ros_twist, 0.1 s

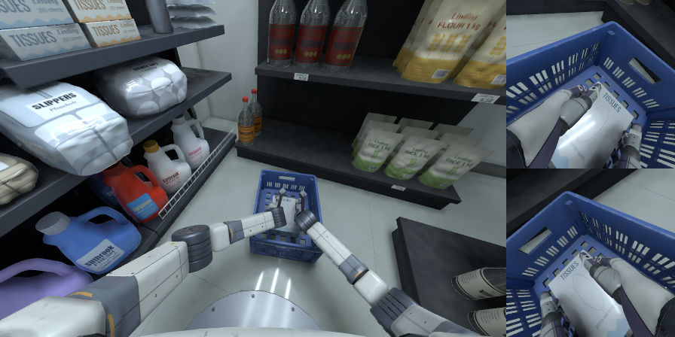R 583 -173 91, 50 57 -65, 35 -82 -45, 30, tips 69 87 87, 31 127 112, 6 137 117, -21 130 111, -45 108 98. L 587 -157 90, 30 -70 -65, -59 -67 45, 29, tips 68 -88 86, 32 -127 112, 6 -137 117, -21 -129 111, -44 -108 98. Base. Head 0 45. Camera 131 0 844, 71 0 -71, 0 -100 0

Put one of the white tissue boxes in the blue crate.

right_twist: {linear: {x: -0.015, y: -0.063, z: 0.011}, angular: {x: 0.00, y: 0.00, z: 0.00}}
right_gripper: {position: 0.029}
right_thumb: {thumb_x: 0.000, thumb_y: 0.000, thumb_z: 0.000}
right_index: {index_x: 0.000, index_y: 0.000, index_z: 0.000}
right_middle: {middle_x: -0.011, middle_y: -0.001, middle_z: -0.007}
right_ring: {ring_x: 0.000, ring_y: 0.000, ring_z: 0.000}
right_little: {little_x: 0.000, little_y: 0.000, little_z: 0.000}
left_twist: {linear: {x: 0.011, y: 0.062, z: 0.012}, angular: {x: 0.00, y: 0.00, z: 0.00}}
left_gripper: {position: 0.031}
left_thumb: {thumb_x: 0.000, thumb_y: 0.000, thumb_z: 0.000}
left_index: {index_x: -0.004, index_y: 0.013, index_z: 0.006}
left_middle: {middle_x: 0.000, middle_y: 0.000, middle_z: 0.000}
left_ring: {ring_x: 0.000, ring_y: 0.000, ring_z: 0.000}
left_little: {little_x: 0.000, little_y: 0.000, little_z: 0.000}
cmd_vel: {linear: {x: 0.000, y: 0.000}, angular: {z: 0.00}}
head: {pan: 0.00, tilt: 0.00}
